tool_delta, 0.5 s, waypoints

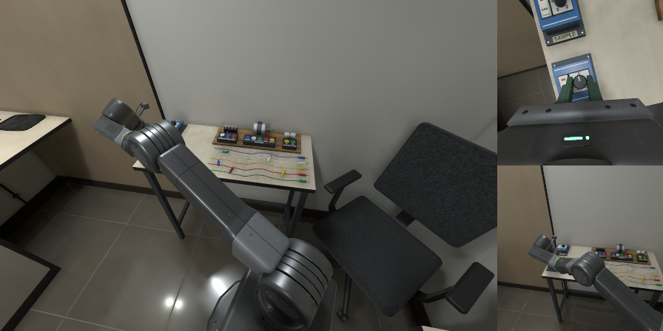R -432 570 731, 15 90 42, 95 0 -33, 26. Camera 650, 0 71 70, 100 0 0

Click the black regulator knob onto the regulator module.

R496501510500500499474
